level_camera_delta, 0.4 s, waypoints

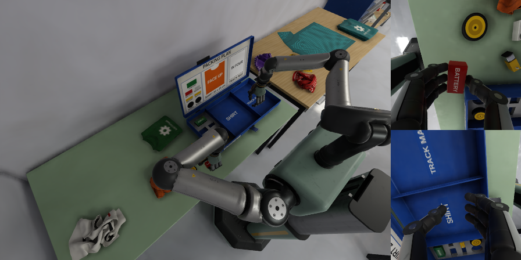R 418 904 791, 1 100 -1, 53 -1 -85, 34, tips 0 -27 145, 23 25 147, 0 25 147, -23 25 147. L 114 952 366, -1 100 1, -54 -1 84, 29, tips 0 25 145, 23 -22 147, 0 -22 146, -23 -23 146. Base. Camera 1053, 2 85 52, 100 -3 0

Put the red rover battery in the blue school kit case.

R501500500500500500499t500500500i500500500m500499500r500499500 L482489649500489500486t500490497i500506498m500506499r500505499 B500500500
